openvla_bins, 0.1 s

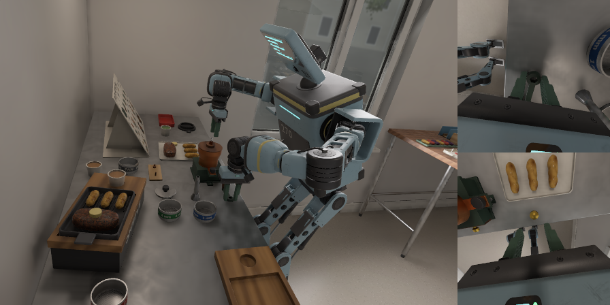R -67 -96 1386, -16 89 43, -33 -46 83, 42. L 7 166 1102, -17 89 42, -95 -3 -31, 29. Base. Camera 637, 16 -89 -43

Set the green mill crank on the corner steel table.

128 128 128 128 128 128 98 127 130 129 128 128 128 106 128 128 128
